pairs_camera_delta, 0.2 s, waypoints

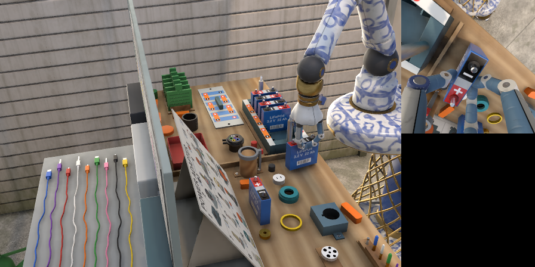R 318 33 1291, 6 84 54, 31 50 -81, 18, tips 0 -28 146, 8 10 141, -3 10 142. Base. Camera 838, -5 -84 -54

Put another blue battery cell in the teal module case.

position x=-3 y=-38 z=-23 rotation rx=+0.0 ry=+0.0 rz=+0.1 grip=-15 thumb thumb_x=+0 thumb_y=+30 thumb_z=-14 index index_x=-18 index_y=-16 index_z=-15 middle middle_x=+19 middle_y=-19 middle_z=-18
